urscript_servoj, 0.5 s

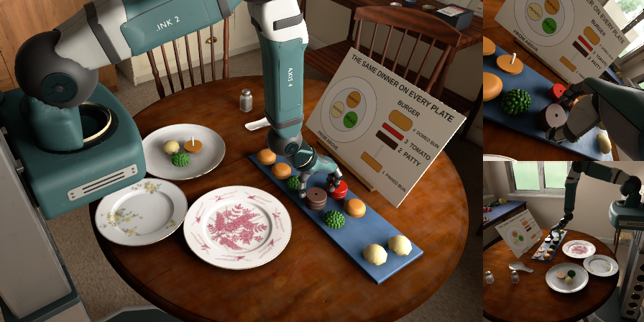R joints 14 65 110 -32 0, 557 -109 66, 0 0 -100, 97 -25 0, 63, tips 15 8 124, 24 85 125, 7 86 126. Torso joints 778. Base. Camera -37 -616 817, 44 62 -65, 82 -58 0
servoj([0.2462, 1.1291, 1.9148, -0.5524, 0.0032])
rq_move(89)
set_thumb([0.015, 0.008, 0.124])
set_index([0.024, 0.085, 0.125])
set_middle([0.007, 0.086, 0.126])
set_torso([0.778])
set_base([0.000, 0.000, 0.0000])

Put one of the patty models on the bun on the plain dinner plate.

servoj([0.2467, 1.1720, 1.8849, -0.5668, 0.0027])
rq_move(88)
set_middle([0.006, 0.086, 0.126])
set_base([0.000, 0.000, 0.0001])
